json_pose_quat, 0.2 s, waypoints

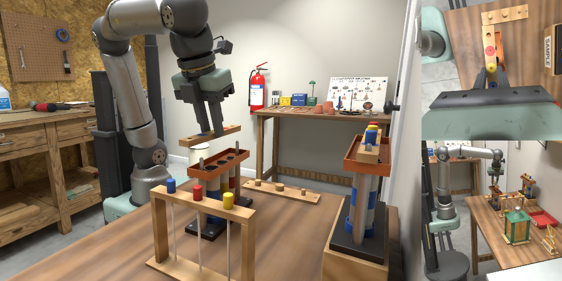R 398 -165 202, 2 30 -95, 100 -7 0, 23. Camera 691 -622 312, -53 81 -24, 84 54 -2
{"arm": {"position": [0.398, -0.165, 0.202], "rotation": [0.106, -0.722, -0.675, -0.112], "gripper": 0.023}}

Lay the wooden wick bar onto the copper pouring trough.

{"arm": {"position": [0.409, -0.154, 0.189], "rotation": [0.109, -0.701, -0.696, -0.109], "gripper": 0.000}}
